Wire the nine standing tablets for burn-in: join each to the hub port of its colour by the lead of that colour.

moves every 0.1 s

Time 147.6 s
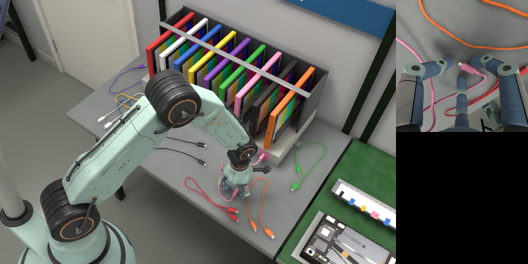C552 R533798423500600500450500414032t500476646i522512646m479512646e489663402

R500499500
R500496500
R500493500
R500487500
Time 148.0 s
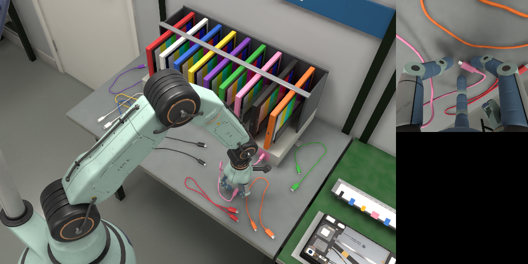C552 R533796423500600500450500414032t500476646i521512646m479512646e488662402

R500483500
R500489499
R500496500
hold
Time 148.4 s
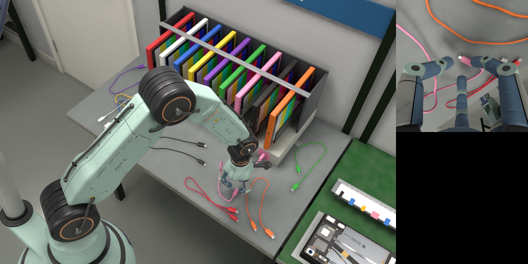C552 R533792422500600500450500414032t500476646i521512646m479512646e486659400

R500500500
Rt500505500i495497500m504498500
R500495498502500500500t500509500i491495500
R500490497506499501500t500504500i496498500m504498500
